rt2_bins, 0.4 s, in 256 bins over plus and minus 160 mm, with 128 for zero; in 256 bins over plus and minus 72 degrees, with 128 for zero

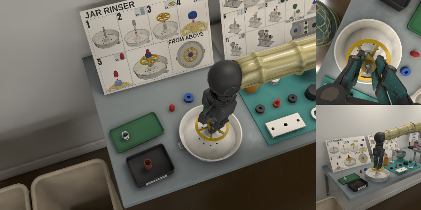R 699 0 108, 1 1 -100, 100 -3 1, 26. Camera 416 369 975, 43 -27 -86, -58 -82 -3

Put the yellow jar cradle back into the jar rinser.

0 128 128 128 128 128 128 156
